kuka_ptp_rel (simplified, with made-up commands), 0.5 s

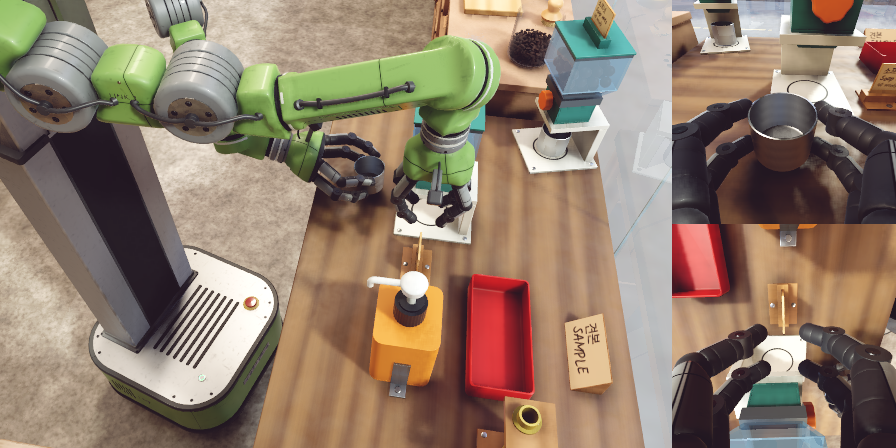R joints -21 43 31 31 132 135 -45, 627 24 153, -2 3 -100, -96 -29 1, 26, tips 19 -21 147, 18 21 147, -18 21 146, -18 -20 146. L joints -37 -39 32 90 89 63 -21, 480 141 44, 91 28 -29, 29 -96 0, 49, tips 18 31 146, 18 -33 146, -18 -33 147, -18 31 146. Torso joints 816. Base. Camera 746 -523 817, -27 55 -79, 90 44 0

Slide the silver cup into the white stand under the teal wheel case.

R: PTP_REL {A1 0.55, A2 -0.70, A3 -5.37, A4 2.04, A5 4.90, A6 -7.14, A7 3.93}
R: GRIP(26.2)
L: PTP_REL {A1 5.34, A2 10.87, A3 0.23, A4 -9.01, A5 4.03, A6 -5.34, A7 -2.95}
L: GRIP(33.8)
